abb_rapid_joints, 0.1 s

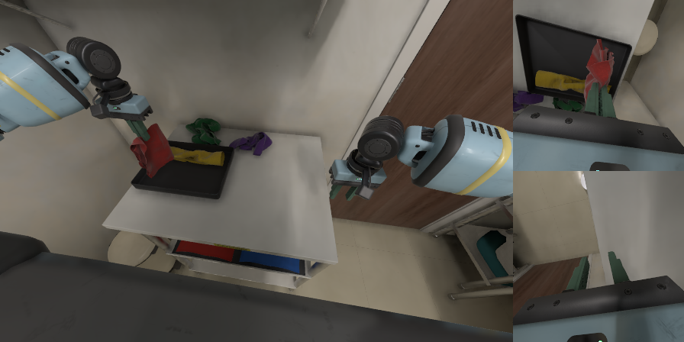R joints 112 43 -95 106 87 -84 62, 481 -195 90, -1 1 -100, -4 100 1, 36. L joints 112 58 -79 84 88 -99 25, 545 417 186, 0 0 -100, 0 100 0, 3. Torso joints 432. Base. Head 8 50. Camera 177 11 518, 64 9 -76, 15 -99 0
T_ROB_R: MoveAbsJ [111.5,42.8,-95.3,106.2,86.9,-83.8,61.7], vmax, fine, tool0;
T_ROB_R: g_MoveTo 36.0;
T_ROB_L: MoveAbsJ [112.2,58.1,-79.2,83.7,87.8,-99.1,25.2], vmax, fine, tool0;
T_ROB_L: g_MoveTo 2.8;
Set_torso [431.8];
Set_base [0.0,0.0,0.0];
Set_head [8.4,49.7];

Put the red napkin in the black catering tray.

T_ROB_L: MoveAbsJ [111.0,59.8,-79.0,80.3,86.8,-98.1,20.1], vmax, fine, tool0;
T_ROB_L: g_MoveTo 0.9;
Set_base [0.0,-0.1,0.0];
